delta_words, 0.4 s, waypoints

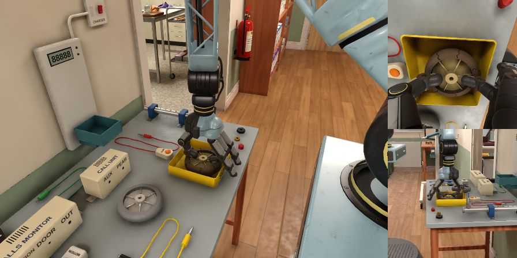R 24 529 657, 0 100 -1, 91 0 -41, 38, tips 0 -32 158, 30 106 170, 0 29 160, -30 110 169. Camera 563, -1 53 85, 100 2 0

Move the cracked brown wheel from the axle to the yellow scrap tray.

R close 19t500508497i500510493m500484493r500510492
